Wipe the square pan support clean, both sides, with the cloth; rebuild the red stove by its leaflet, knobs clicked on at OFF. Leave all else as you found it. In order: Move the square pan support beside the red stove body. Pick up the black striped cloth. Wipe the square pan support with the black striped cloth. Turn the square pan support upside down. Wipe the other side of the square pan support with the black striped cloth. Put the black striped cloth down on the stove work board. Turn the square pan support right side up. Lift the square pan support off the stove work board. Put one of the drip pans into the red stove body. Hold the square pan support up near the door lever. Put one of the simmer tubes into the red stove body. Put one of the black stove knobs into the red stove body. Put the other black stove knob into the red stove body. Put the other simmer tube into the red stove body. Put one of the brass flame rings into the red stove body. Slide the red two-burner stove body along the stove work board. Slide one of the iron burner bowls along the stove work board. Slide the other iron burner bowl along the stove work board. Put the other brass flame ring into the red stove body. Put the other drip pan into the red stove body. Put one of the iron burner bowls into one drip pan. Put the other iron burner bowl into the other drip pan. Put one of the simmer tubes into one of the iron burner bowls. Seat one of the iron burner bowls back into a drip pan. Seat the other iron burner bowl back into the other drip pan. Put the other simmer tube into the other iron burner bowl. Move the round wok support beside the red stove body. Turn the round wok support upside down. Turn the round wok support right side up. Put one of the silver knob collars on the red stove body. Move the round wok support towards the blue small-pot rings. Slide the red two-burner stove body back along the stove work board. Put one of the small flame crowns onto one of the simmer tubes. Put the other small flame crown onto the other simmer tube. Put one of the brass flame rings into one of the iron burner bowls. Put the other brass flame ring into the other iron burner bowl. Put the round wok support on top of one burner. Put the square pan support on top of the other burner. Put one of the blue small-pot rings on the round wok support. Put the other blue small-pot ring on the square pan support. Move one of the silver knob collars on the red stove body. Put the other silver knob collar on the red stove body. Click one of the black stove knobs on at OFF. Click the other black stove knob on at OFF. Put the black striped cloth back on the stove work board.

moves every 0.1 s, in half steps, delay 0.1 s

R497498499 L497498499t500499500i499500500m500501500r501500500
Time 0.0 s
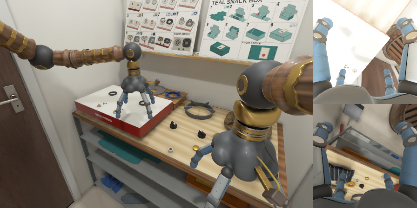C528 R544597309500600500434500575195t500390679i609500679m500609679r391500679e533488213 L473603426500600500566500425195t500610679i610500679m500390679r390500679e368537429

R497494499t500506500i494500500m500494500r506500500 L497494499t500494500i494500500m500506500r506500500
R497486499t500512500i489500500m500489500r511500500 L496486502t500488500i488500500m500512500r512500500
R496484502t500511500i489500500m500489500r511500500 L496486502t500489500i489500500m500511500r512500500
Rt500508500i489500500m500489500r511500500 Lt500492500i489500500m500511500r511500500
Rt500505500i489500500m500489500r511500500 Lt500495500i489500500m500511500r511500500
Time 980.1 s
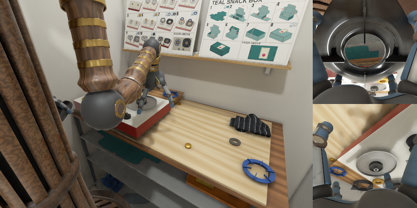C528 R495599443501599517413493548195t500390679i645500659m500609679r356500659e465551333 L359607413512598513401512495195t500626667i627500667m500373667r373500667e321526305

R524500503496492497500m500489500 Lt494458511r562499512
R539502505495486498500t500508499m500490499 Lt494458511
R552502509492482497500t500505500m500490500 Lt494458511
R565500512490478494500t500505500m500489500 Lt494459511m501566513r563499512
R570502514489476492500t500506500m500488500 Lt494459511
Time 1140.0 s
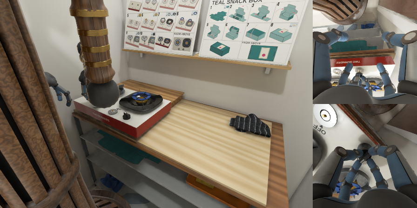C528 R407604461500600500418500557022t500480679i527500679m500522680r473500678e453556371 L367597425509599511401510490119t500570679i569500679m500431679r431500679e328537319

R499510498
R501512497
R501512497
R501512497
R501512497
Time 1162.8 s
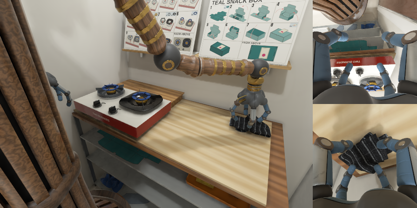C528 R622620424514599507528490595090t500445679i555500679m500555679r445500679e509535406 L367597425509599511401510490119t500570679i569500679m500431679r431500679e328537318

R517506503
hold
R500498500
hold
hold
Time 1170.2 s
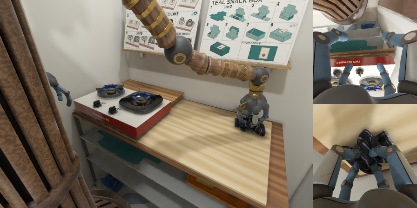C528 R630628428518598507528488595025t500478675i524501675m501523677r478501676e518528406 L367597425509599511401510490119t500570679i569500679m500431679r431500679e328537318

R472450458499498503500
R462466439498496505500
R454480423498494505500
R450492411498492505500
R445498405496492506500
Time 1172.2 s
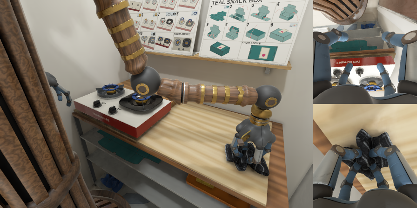C528 R595631368505600502515497599025t500478676i524502675m500522676r478500675e488551381 L367597425509599511401510490119t500570679i569500679m500431679r431500679e328537319

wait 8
Rr545500463
Rt500522485i466498475m500465473r534500474
Rt500487501i505498498m500504497r495500498
Rt500456504i545498504m500546503r453500504
Rt500449503i555499503m500557502r443501503
Rt500452499i555500500m500557500r443502500
Rt500479498i541500495m500526498r459501495
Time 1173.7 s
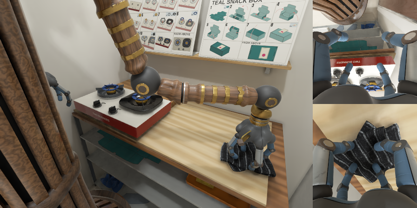C528 R594631368505600502515497599098t500439680i556500679m500557680r444499679e489550381 L367597424509599511401510490119t500570679i569500679m500431679r431500679e328537319

Rt500495499i529500495m500506499r479501496
Rm500496501r502500501
R500492500t500502501i506500499r512500503
R500484500i504500501r507500503
R497472499t500510500i479500505m500485500r516500502
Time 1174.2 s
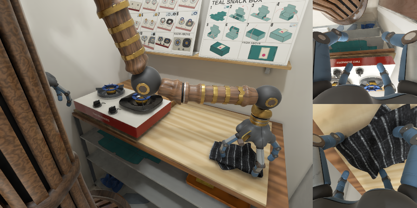C528 R594630368504600502515497599141t500420678i598500675m500580679r413500678e489550382 L367597424509599511401510490119t500570679i569500679m500431679r431500679e328537319

R497462499t500524498i455500502m500466496r533500498
R497454499t500494500i494500502m500503500r500499500
R499454498t500489500i505500500r491500499
R499462498t500488500i504500500m500515501r490500500
R498472501t500498500i499500500m500508500r495500500
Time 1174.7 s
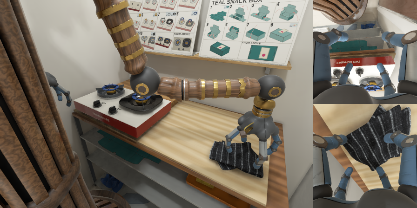C528 R594621368505600502515497599130t500423679i581500679m500572679r426500679e488551382 L367597424509599511401510490119t500570679i569500679m500431679r431500679e328537319

R492480502502498499500r497500500
R483486502502496499500t500499500
R468482503501490497500
R452474507502484495500
R435464509503478492500
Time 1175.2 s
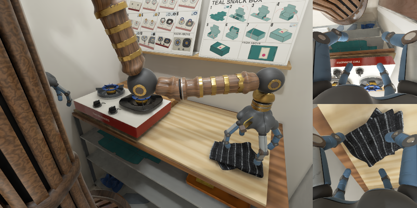C528 R591615369506600503511497599140t500420679i579500679m500579679r421500679e484552380 L367597425509599511401510490119t500570679i569500679m500431679r431500679e328537319

R422456511504472491500
R416454511506470490500
R414454512506470490500
R423458512505472493500
R436464510504476495500
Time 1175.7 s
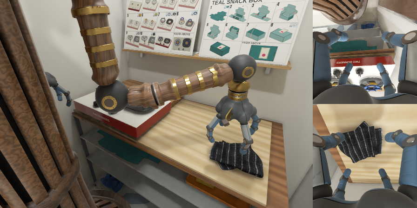C528 R571604372514599508486494599140t500420679i579500679m500580679r420500679e460556361 L367597424509599511401510490119t500570679i569500679m500431679r431500679e328537319

R453474508504484495500
R469484505504490498500
R483492502503494501500
R494496501
hold
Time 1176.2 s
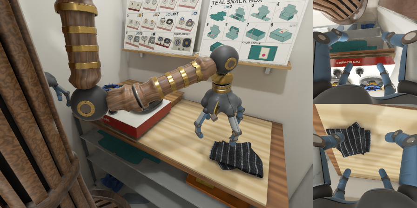C528 R560598374516598512472493596140t500420679i579500679m500580679r420500679e450555350 L367597424509599511401510490119t500570679i569500679m500431679r431500679e328537319

R498500501500500500500
hold
Rt500502500r501500500
R504502500t500508500i494500499m500494499r507500500
R511510499499500503500t500513500i489500499m500489499r512500500
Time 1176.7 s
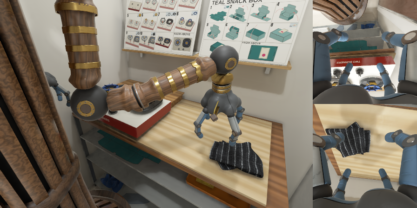C528 R560598374516598512472493596140t500420679i579500679m500580679r420500679e450555350 L367597424509599511401510490119t500570679i569500679m500431679r431500679e328537319

R527522500496502505500i489500500m500488500r512500500
R540534500493504508500t500510500i488500500m500488500r512500500
R556546500492506511500t500506499i490500499m500490499r510500499
R567556499490508512500t500500501i499500500m500499500r501500500
R569562498490508512500t500502500i498500500m500498500r501500500
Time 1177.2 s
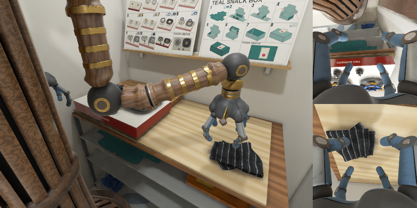C528 R569605374510599508475494597108t500437679i564500679m500564678r437500679e460556361 L367597424509599511401510490119t500570679i569500679m500431679r431500679e328537319

R565562500489506510500t500515497i479500496m500479496r521500496
R552558500490504507500t500501500i500500501m500500501r501500500
R538554499493504504500t500498501i502500501m500502501r497500501
R525546496i509500502m500509502r490500502
R513538498497502499500t500498500
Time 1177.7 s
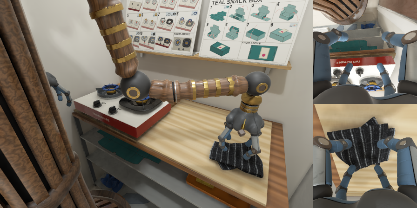C528 R585623374500600501480499598099t500440679i558500679m500558679r443500678e481553379 L367597425509599511401510490119t500570679i569500679m500431679r431500679e328537319

R504526498
R501516497
R499508498
hold
hold
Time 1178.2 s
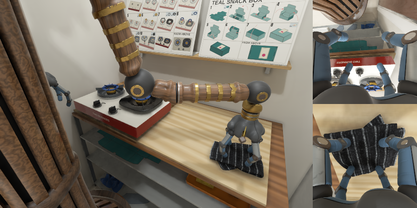C528 R587629374500600500481500598103t500438679i561500679m500561679r439500679e483552380 L367597424509599511401510490119t500570679i569500679m500431679r431500679e328537319

Rr499500500
hold
Rr498500500
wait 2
Rr499499500
hold
R499500498
hold
R499502498
R497506499
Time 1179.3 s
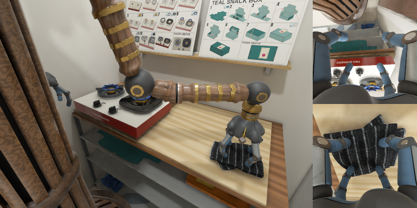C528 R587630374500600500481500598103t500438679i561500679m500561679r438500679e483552380 L367597424509599511401510490119t500570679i569500679m500431679r431500679e328537319

R497508499
R497510499
R499510498i501500500r498500500
R499512498
R497514499r498500501
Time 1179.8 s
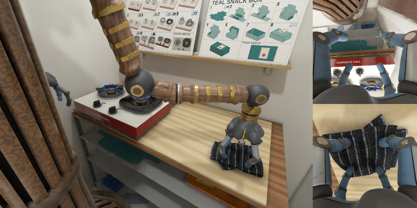C528 R587632374501600500481500598103t500438679i561500679m500561679r439500678e483552380 L367597424509599511401510490119t500570679i569500679m500431679r431500679e328537319

R497496499i501500500
hold
Rr498500501
hold
hold
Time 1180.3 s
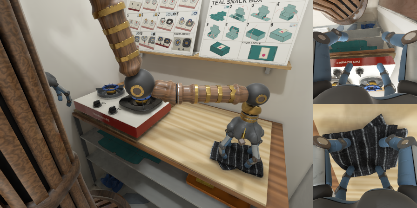C528 R587631374501600500481500598103t500438679i562500679m500561679r439500679e483552380 L367597424509599511401510490119t500570679i569500679m500431679r431500679e328537319

hold
R499502498
R501502497t500500501
R504502495i501501501r497500501
R510502493
R514502493t500499500
R518502491i500499500
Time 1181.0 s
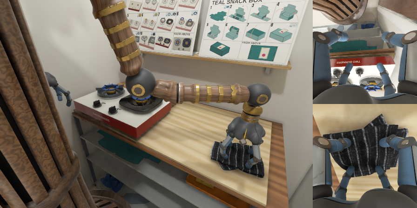C528 R588631373501600500481500598103t500439679i563501679m500561679r439501679e485552381 L367597424509599511401510490119t500570679i569500679m500431679r431500679e328537319

R520502490
R519502488
R517502489
R515502490i500499500r496499500
R512502492
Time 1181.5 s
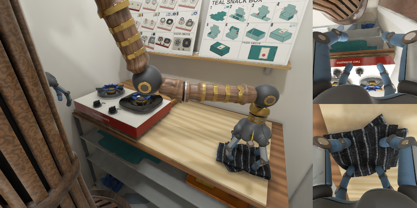C528 R593632371500600500481500598103t500439679i562501679m500561679r439501679e491550383 L367597425509599511401510490119t500570679i569500679m500431679r431500679e328537319

R506502495
R503502496t500499500r496498501
Ri499499500
hold
hold
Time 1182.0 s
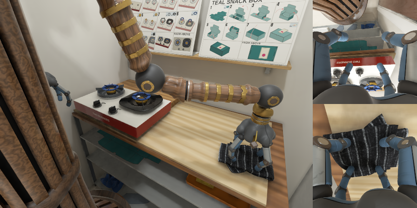C528 R595631370500600500481500598103t500438679i562500679m500561679r438500679e493549384 L367597424509599511401510490119t500570679i569500679m500431679r431500679e328537319

R499494498
R499486498
R499476498i500499500
R497464499i500499500r498500500
R497458499r500501500
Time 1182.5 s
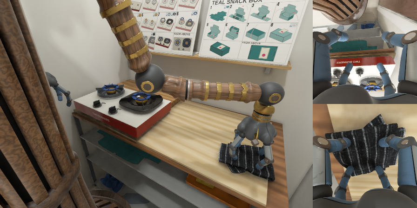C528 R596628370501600500481500598104t500438679i562499679m500561679r436499680e492549384 L367597424509599511401510490119t500570679i569500679m500431679r431500679e328537319

R497458499i500501500r502501499
R499468498r503501499
R497478499
R490484498
R478486500502498499500
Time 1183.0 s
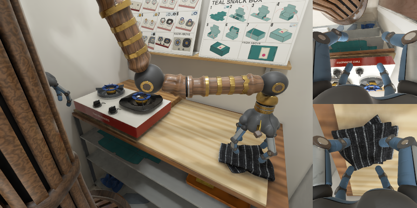C528 R595619370501600500481500598104t500438679i562500679m500561679r438500679e492549384 L367597424509599511401510490119t500570679i569500679m500431679r431500679e328537319

R462480501503498496500
R445472501504498494500
R428464503505496493500
R416458503507494492500
R411456503507494492500
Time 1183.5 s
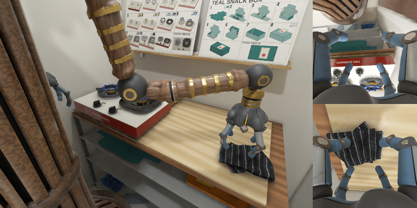C528 R582612371506600503478499598104t500438679i562500679m500561679r438500679e477554376 L367597425509599511401510490119t500570679i569500679m500431679r431500679e328537319

R410456503510496493500
R411456505510496493500
R412458504508494494500
R424464505508494494500
R437470505506496495500
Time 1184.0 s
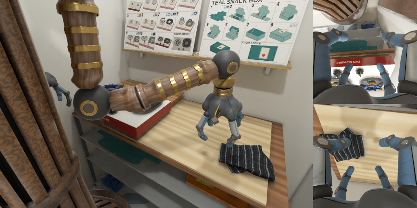C528 R559600372514599509473495596104t500438679i562500679m500561679r438500679e451556351 L367597424509599511401510490119t500570679i569500679m500431679r431500679e328537319

R454478503505498497500
R472486503
R487494502
hold
hold
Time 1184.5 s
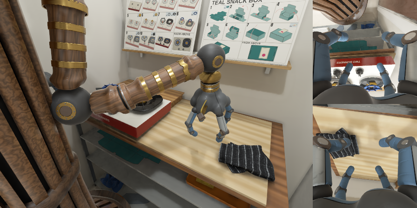C528 R550596373517598512472493596104t500438679i562500679m500561679r438500679e441553342 L367597424509599511401510490119t500570679i569500679m500431679r431500679e328537319

hold
hold
hold
hold
hold
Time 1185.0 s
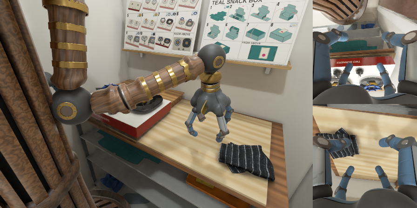C528 R551596373516598512472493596104t500438679i562500679m500561679r438500679e441553342 L367597424509599511401510490119t500570679i569500679m500431679r431500679e328537319

hold
hold
hold
hold
hold
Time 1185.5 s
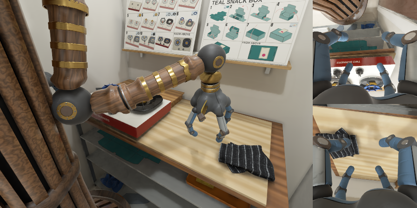C528 R551596373516598512472493596104t500438679i562500679m500561679r438500679e441553342 L367597424509599511401510490119t500570679i569500679m500431679r431500679e328537319

done
